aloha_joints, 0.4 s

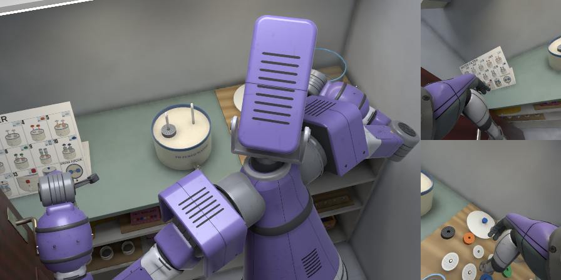R joints -12 55 30 135 40 -81 45, 347 -397 195, 0 1 -100, 92 -40 0, 56, tips 15 11 125, 24 83 126, 6 82 126, -10 40 66. L joints 21 60 25 127 63 -96 21, 392 376 312, 0 0 -100, -100 0 0, 96, tips 15 12 123, 21 -106 124, 4 -106 125, -13 -107 122. Torso joints 497. Base. Camera -337 417 1307, 51 -36 -78, -61 -80 -3
[0.365, 1.052, 0.429, 2.212, 1.105, -1.667, 0.365, 1.00, 0.015, 0.012, 0.123, 0.021, -0.106, 0.124, 0.004, -0.106, 0.125, -0.013, -0.107, 0.122, -0.216, 0.967, 0.528, 2.355, 0.694, -1.420, 0.781, 0.59, 0.015, 0.011, 0.125, 0.024, 0.083, 0.126, 0.006, 0.082, 0.126, -0.010, 0.040, 0.066, 0.497, 0.000, 0.000, 0.000]

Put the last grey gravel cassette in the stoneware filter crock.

[0.366, 1.053, 0.426, 2.213, 1.105, -1.668, 0.366, 1.00, 0.015, 0.012, 0.123, 0.021, -0.106, 0.124, 0.004, -0.106, 0.125, -0.013, -0.107, 0.122, -0.452, 0.692, 0.838, 2.309, 0.624, -1.375, 0.672, 0.59, 0.015, 0.011, 0.125, 0.024, 0.083, 0.126, 0.006, 0.083, 0.126, -0.010, 0.040, 0.066, 0.497, 0.000, 0.000, 0.000]
